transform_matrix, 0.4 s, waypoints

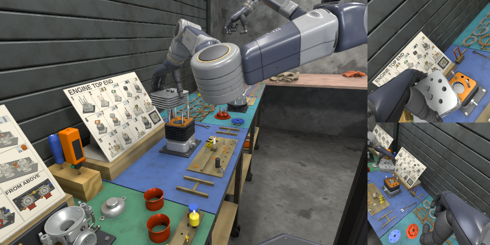R 458 -442 467, -6 16 -98, 94 34 0, 27, tips 16 18 107, 16 76 108, 7 43 74, -10 40 66, -21 39 59. L 602 51 268, -1 -3 -100, -96 29 0, 96, tips 14 12 123, 21 -106 124, 4 -104 125, -12 -104 122, -27 -98 106. Base. Camera 231 735 457, 39 -84 -37, -91 -41 -4
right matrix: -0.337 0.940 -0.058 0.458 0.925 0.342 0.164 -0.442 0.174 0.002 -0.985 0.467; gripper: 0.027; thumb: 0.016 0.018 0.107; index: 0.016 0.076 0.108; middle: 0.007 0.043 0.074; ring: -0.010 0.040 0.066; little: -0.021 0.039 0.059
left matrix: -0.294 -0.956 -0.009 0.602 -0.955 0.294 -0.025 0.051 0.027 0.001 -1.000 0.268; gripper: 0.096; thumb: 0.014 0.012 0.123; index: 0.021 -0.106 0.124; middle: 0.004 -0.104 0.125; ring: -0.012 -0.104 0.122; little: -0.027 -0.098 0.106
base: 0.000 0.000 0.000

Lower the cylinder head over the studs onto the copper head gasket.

right matrix: -0.337 0.940 -0.058 0.458 0.925 0.342 0.167 -0.443 0.177 0.002 -0.984 0.467
left matrix: -0.010 -1.000 -0.002 0.605 -1.000 0.010 -0.028 -0.030 0.028 0.001 -1.000 0.261; gripper: 0.087; thumb: 0.016 -0.039 0.125; index: 0.020 -0.078 0.129; middle: 0.004 -0.086 0.125; ring: -0.012 -0.096 0.123
